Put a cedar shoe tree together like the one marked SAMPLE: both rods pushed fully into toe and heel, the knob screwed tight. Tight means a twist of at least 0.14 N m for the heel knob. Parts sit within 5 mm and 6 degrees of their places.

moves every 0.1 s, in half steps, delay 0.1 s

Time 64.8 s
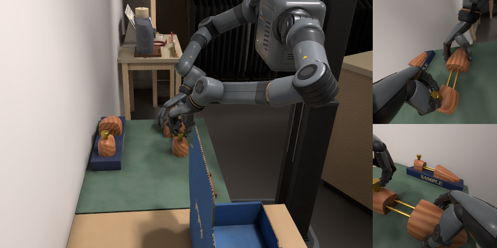C528 R489672567508591459401501484077t517501624i528593625m506594625r483592621e528596673 L497657525501600499582499443016t516469623i525436624m506435624r487460559e579580454

Ri501480500r498495500 L499502498502570501500t503479493i499509497m500510496
Ri501480500r497496500 L499502498502568499500t503481494i499508498m500508497r500499499
Ri501480500r497496500 L498502499501570498500t502482494i499507498r500499499
Ri501480500r497495500 L499502502501582498500t502483494m500507497r500498499
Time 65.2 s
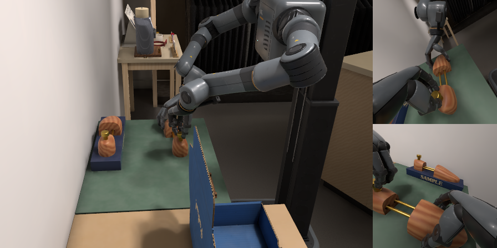C528 R489672567508591459401501484076t517501624i528593625m506594625r483592621e528596673 L496657524500600499543500410017t517469623i525436624m506436624r487459557e569570454

Ri501480500r497495500 L499502502501596498500
Ri501480500r497495500 L501500504501606498500t502482494i499508497m500508497
Ri501480500r497495501 L501500504501608498500t502479493i499509497m500509497
Ri501480500r497495501 L499500504501608498500t502477492i499510497m500510496
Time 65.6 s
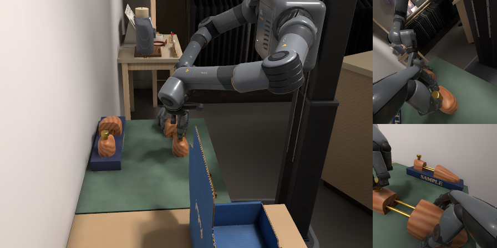C528 R489672567508591459401501484077t517500624i528593625m506594625r483592621e528596673 L496657524499600499476499403017t517469623i525436624m506436624r486457556e558577459

Ri501481500r497495500 L499502502499608498500t502476492
Ri501481500r497496500 L499502502499608498500e430518552
Ri501480500r497496500 L499500504499608498500t502477492
Ri501480500r497495500 L499500504498608499500t501479493
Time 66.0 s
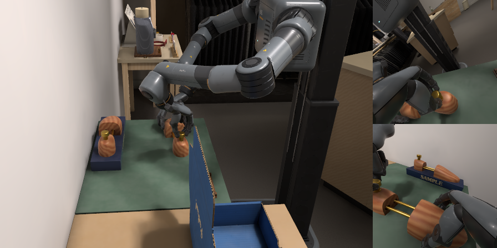C528 R489672567508591459401501484077t517500624i528593625m506594625r483592621e528596673 L496657524500600500414500449016t517469623i525436624m506436624r486457556e543583469

Ri501481500r497495500 L499500504498608499500e453488540
Ri501481500r497495500 L499500502498576499500t501481493i499510497m500509496e463476527
Ri501481500r497495501 L499500502498532499500i499509497
Ri501480500r497495501 Lt501482494
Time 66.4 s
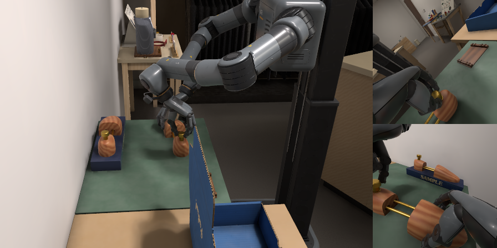C528 R489672567508591459401501484077t517501624i528593625m506594625r483592621e528596673 L496657524500600500402500518017t517469623i525436624m506436624r486457556e533582477

Ri501480500r497495501 L502500501500502500500
Ri501481500r497496500 Lt501480493i499510497
Ri501481500r497496500
Ri501480500r497496500 Lt501484495i499508498m500508497
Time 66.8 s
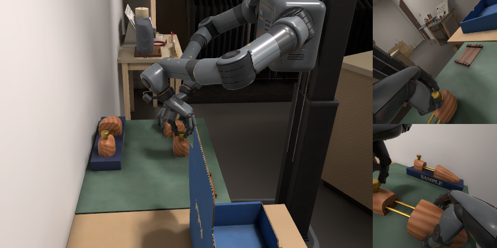C528 R489672567508591459401501484077t517501624i528593625m506594625r483592621e528596673 L496657524500600500402500522017t517469623i525435624m506435624r486457556e533581478

Ri501480500r497495500 Lt500494498i500503499m500503499
Ri501480500r497495500 Lt500501500i500499500m500499500
Ri501480500r497495500 L500500500500490500500t500501500i500499500m500499500
Ri501480500r497495500 L500500500500476500500t500501500i500498500m500498500
Ri501480500r497495500 L500500500500444500500t500502500i500498500m500498500
Ri501480500r497495501 L500500500500414500500t500504500i500496500m500496500
